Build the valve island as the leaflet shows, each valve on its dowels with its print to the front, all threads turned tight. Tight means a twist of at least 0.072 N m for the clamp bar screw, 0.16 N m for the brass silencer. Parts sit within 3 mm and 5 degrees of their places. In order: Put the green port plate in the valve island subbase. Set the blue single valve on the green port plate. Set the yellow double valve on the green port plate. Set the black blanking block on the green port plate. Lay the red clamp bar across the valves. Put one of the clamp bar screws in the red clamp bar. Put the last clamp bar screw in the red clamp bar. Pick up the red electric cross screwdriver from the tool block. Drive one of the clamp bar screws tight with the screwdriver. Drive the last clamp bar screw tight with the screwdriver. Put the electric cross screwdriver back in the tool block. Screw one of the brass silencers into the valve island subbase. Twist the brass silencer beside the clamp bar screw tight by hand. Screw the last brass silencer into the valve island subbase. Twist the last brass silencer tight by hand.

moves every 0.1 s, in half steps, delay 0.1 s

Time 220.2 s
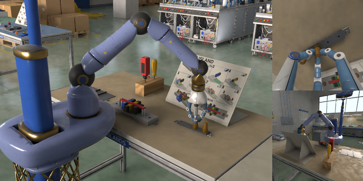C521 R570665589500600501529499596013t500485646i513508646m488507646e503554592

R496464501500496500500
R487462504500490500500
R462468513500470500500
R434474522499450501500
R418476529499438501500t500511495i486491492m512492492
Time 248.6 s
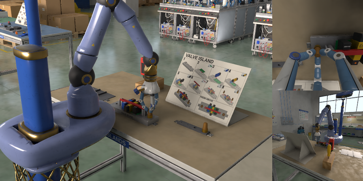C521 R516661607500600500502500600012t500485646i512507646m488507645e470531596

R499498501500610500500
R499500501500610500500
R499500501500610500500
R499498501501608501500
R499500501501610501500e489504528
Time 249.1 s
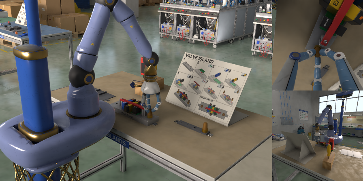C521 R516661607500600500588500547013t500486646i512508646m488508646e468532602

R499500501500610500500m517488489
R497498503500610500500
R499500501500610500500
R499500501500610500500
R499500501501610501500
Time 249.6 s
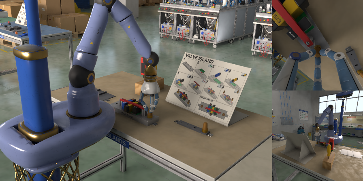C521 R516661607500600500584500446013t500486646i512508646m488508646e465534610

R499500501501610501500
R497500503500610500500e486514543
R497500503500610500500
R499500501500610500500
R499500501500610500500
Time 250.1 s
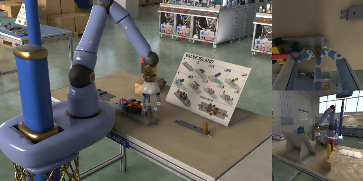C521 R516661607500600500495500400013t500486646i513508646m488508646e462538620

R499500501500610503500
R499500501501584501500
R500500503500538500500
R499500501500510500500
hold
